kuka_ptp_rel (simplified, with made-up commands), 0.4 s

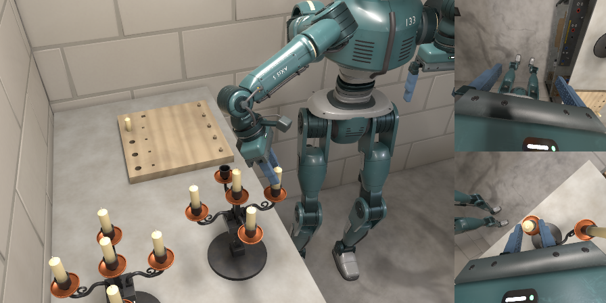R joints 118 -2 121 78 73 89 -138, 508 -392 1128, 14 43 -89, 95 -30 1, 33. L joints 117 12 -89 85 -64 99 -105, 417 -4 1257, 0 0 -100, 0 -100 0, 110. Torso joints 492. Base. Camera 1214 -563 1780, -77 7 -63, 10 99 -2

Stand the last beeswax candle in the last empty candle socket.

R: PTP_REL {A1 3.64, A2 1.81, A3 -3.80, A4 3.66, A5 -1.57, A6 1.47, A7 0.12}
L: PTP_REL {A1 -0.01, A2 -0.04, A3 -0.01, A4 -0.08, A5 0.00, A6 0.02, A7 -0.04}
